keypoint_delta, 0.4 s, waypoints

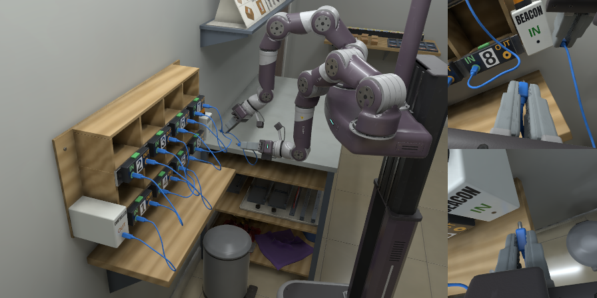R 32 748 1525, -69 73 -3, 38 39 84, 12. L 105 756 1400, -92 13 37, 38 53 76, 12. Base. Camera 902, 2 48 88, 100 -3 0

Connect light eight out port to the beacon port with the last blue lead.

R500502505503499493493493472 L500500499495494492504506509 B500500500
